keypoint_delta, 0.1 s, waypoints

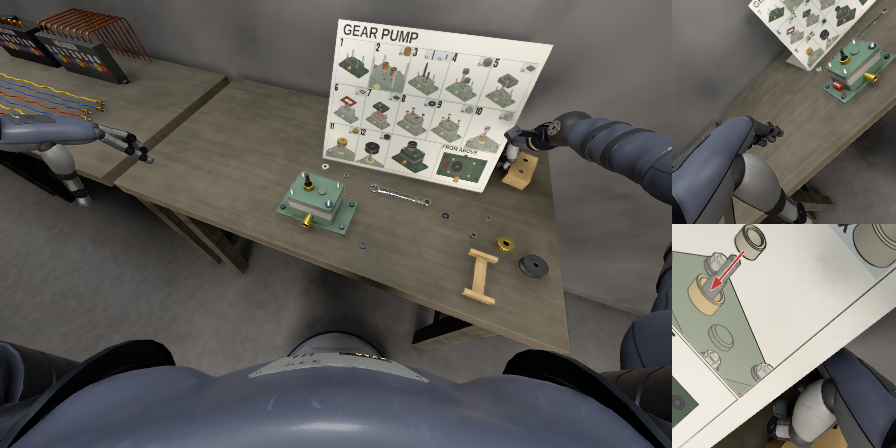R 501 526 552, 0 100 -1, 2 1 100, 15, tips 17 26 107, 17 69 108, 6 44 74, -9 40 66, -22 39 59. L -391 313 290, 0 100 0, -52 0 -86, 96, tips 15 12 123, 21 -106 124, 4 -106 125, -13 -107 122, -28 -104 102. Base. Head 1 58. Camera 1406, 0 85 52, 100 0 0

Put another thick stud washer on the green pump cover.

R500503500500500496500500505t500500500i500500500m500500500r500500499l500500500 L500499500 B500500500
